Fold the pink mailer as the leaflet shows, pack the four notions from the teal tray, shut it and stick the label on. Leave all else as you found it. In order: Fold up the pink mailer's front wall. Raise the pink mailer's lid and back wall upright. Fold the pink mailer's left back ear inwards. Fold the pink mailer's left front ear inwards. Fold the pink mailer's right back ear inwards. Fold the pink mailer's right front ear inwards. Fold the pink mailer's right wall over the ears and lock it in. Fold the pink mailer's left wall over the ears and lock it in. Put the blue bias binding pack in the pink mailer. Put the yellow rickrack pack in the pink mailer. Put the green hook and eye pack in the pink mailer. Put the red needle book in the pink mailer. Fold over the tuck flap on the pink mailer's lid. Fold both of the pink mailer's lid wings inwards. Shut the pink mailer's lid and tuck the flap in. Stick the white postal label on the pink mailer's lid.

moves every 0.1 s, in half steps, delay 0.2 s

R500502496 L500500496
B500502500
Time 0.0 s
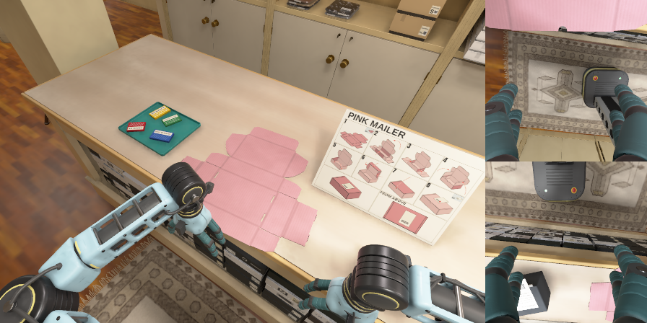C548 R556651284500600500411500546111t519434631i519566631m481566631r481434631e623607248 L479660330500600500589500454112t519566631i519434631m481434631r481566631e424622278

B501506499
L500502498 B502513498
B503519497
B504526496
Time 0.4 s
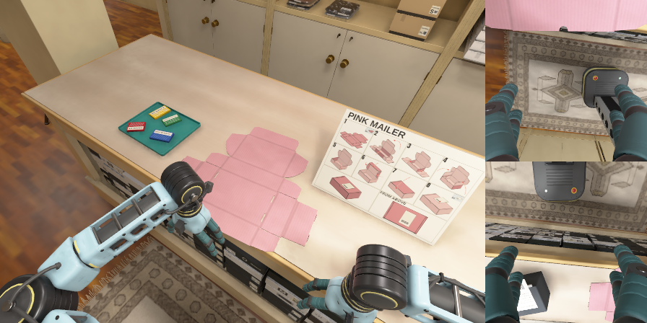C548 R555651285500600500411500546111t519434631i519566631m481566631r481434631e621607249 L478660332500600500589500454112t519566631i519434631m481434631r481566631e422622280

B505532496
B505537495
B506541494
R500500498 B507546493
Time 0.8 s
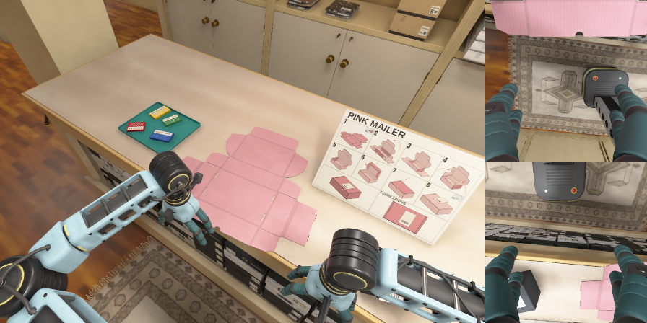C548 R544651293500600500412500547111t519434631i519566631m481566631r481434631e611607256 L468660340500600500588500453112t519566631i519434631m481434631r481566631e413622289

B508551493
B508554492
B509557492
B509559492
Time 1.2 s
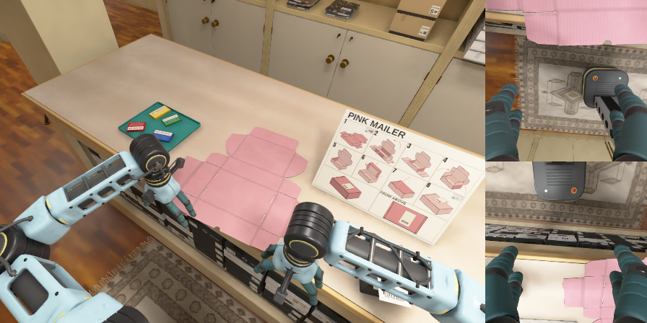C548 R529651305500600500413500549111t519434631i519566631m481566631r481434631e594607267 L454660355500600500587500451112t519566631i519434631m481434631r481566631e397622305

B509560492
R502502496 B509561491
B510561491
B510561491
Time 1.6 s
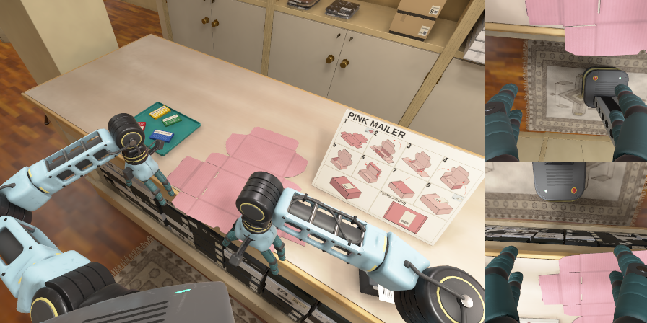C548 R510651321500600500414500552111t519434631i519566631m481566631r481434631e575607281 L436660372500600500586500449112t519566631i519434631m481434631r481566631e379622324

B509559491
B508558492
B508555492
B508552492
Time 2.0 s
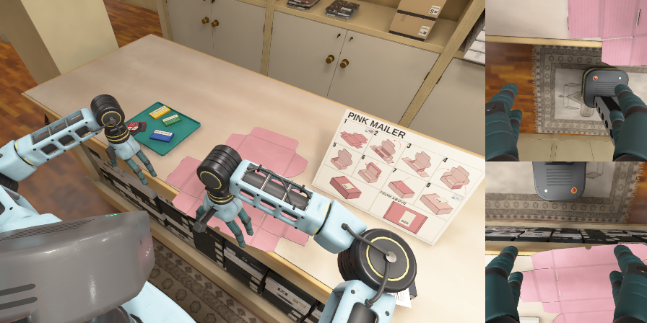C548 R492651337500600500416500554111t519434631i519566631m481566631r481434631e556607295 L420660390500600500584499446112t519566631i519434631m481434631r481566631e361622343

B508548493
B507543494
B506538495
B505534495
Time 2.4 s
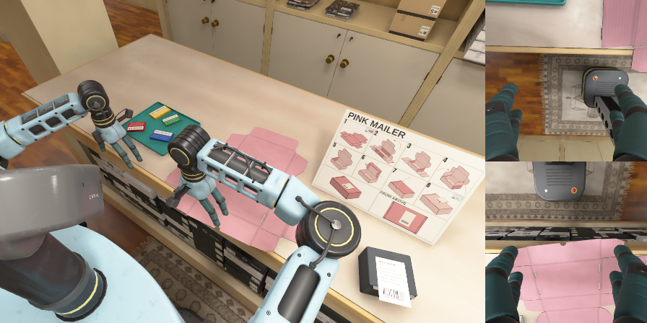C548 R478651350500600500417500556111t519434631i519566631m481566631r481434631e541607307 L406660405501600500583499445112t519566631i519434631m481434631r481566631e347621360

B504528496
B503522497
B502515498
B501509499
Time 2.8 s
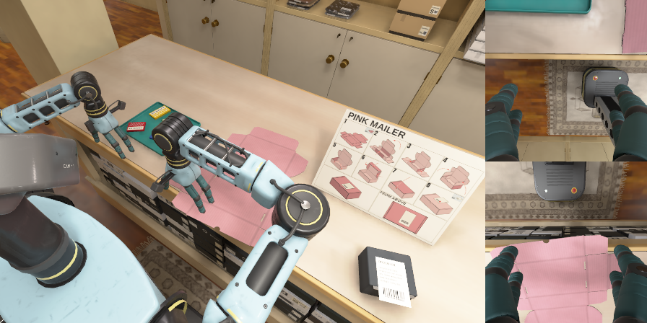C548 R469651358500600500418500557111t519434631i519566631m481566631r481434631e532607314 L398660414501600500583499444112t519566631i519434631m481434631r481566631e338622369

hold
hold
hold
hold
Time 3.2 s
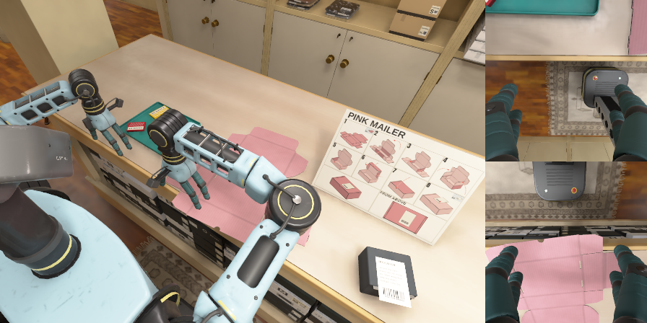C548 R468651360500600500418500557111t519434631i519566631m481566631r481434631e530607315 L397660415500600500582500443112t519566631i519434631m481434631r481566631e337621371

L498502500
hold
hold
hold
